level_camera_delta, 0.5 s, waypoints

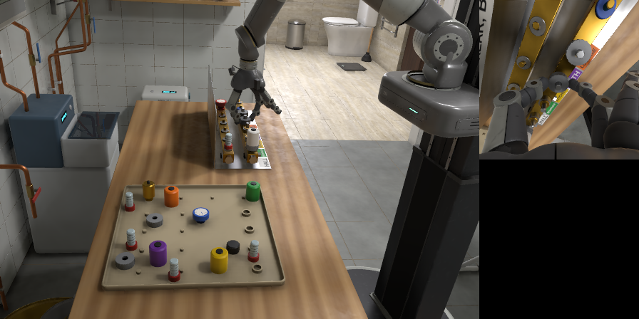R 56 597 1437, 1 100 1, 84 -2 55, 36, tips 0 -32 176, 30 122 160, 0 27 178, -30 121 160. Base. Camera 677, 3 47 88, 100 -6 0

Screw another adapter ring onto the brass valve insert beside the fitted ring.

R500500500500520500482t500525491i500487510m500467485r500488509 B500500500
